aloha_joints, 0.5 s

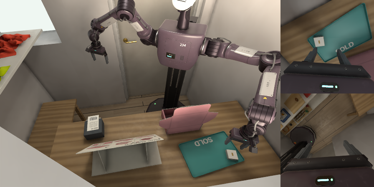R joints 143 8 101 114 47 39 138, 251 -562 259, 0 0 -100, 0 -100 0, 110. L joints 117 59 -132 77 -72 19 109, 523 454 148, 3 -3 -100, 5 -100 3, 67. Torso joints 731. Base. Camera 997 133 946, -59 -29 -75, -40 92 -4
[2.043, 1.022, -2.312, 1.345, -1.256, 0.327, 1.911, 0.61, 2.497, 0.132, 1.770, 1.997, 0.822, 0.681, 2.406, 1.00, 0.731, 0.000, 0.000, 0.000]

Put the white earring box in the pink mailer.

[1.821, 1.004, -2.243, 1.168, -1.192, 0.293, 2.003, 0.61, 2.498, 0.132, 1.768, 1.997, 0.823, 0.682, 2.405, 1.00, 0.731, 0.000, 0.000, 0.000]
